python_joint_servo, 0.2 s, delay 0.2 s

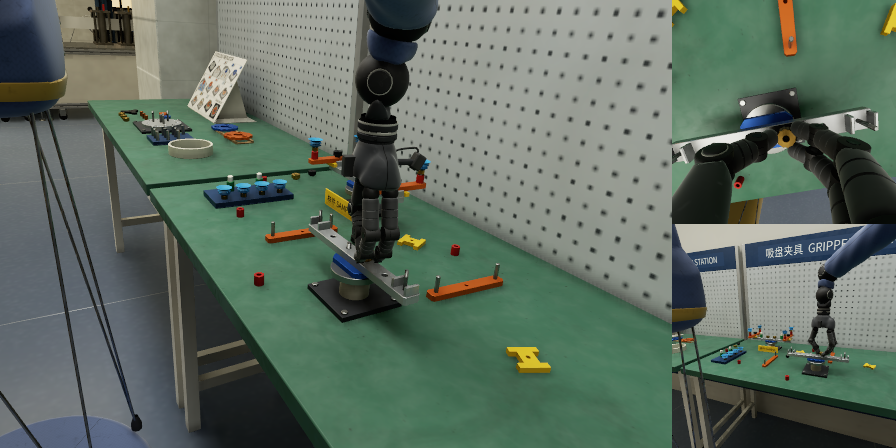R joints 97 67 -120 121 -68 -10 -116, 566 -435 109, 0 0 -100, -22 -98 0, 13, tips 0 -18 176, 15 18 178, -15 16 177. Torso joints 837. Base. Camera 152 -1046 446, 46 80 -38, 88 -48 6
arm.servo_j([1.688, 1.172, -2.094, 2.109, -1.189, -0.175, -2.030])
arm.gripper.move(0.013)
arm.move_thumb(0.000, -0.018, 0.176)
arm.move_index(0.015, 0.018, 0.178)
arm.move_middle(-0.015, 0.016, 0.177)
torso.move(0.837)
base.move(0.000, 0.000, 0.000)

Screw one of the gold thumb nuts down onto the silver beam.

arm.servo_j([1.636, 1.180, -2.024, 2.102, -1.221, -0.180, -1.275])
arm.gripper.move(0.000)
arm.move_thumb(0.000, 0.000, 0.168)
arm.move_index(0.015, 0.003, 0.172)
arm.move_middle(-0.015, 0.005, 0.172)
